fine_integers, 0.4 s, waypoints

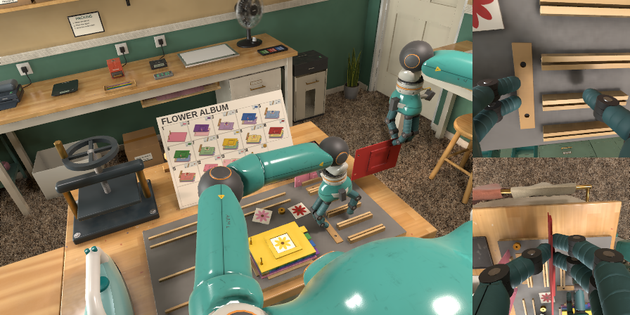R 444 -390 1084, 1 0 -100, -100 1 -1, 0, tips 0 -6 145, 12 7 146, -12 6 146. L 392 -172 922, -1 -12 -99, -5 -99 12, 65, tips 0 43 142, 12 -39 141, -12 -40 142. Base. Camera -157 262 1638, 78 -23 -59, -35 -93 -10
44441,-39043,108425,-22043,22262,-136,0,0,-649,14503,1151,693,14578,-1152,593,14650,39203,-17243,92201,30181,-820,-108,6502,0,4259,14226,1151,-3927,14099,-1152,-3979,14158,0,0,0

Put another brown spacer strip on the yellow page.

44424,-39037,108451,-22041,22261,-133,0,0,1512,13247,1151,-911,13783,-1152,-1487,13472,39463,-14703,93540,31327,-998,-21,3500,0,2965,12901,1152,-2146,13009,-1152,-2138,13024,-10,24,0
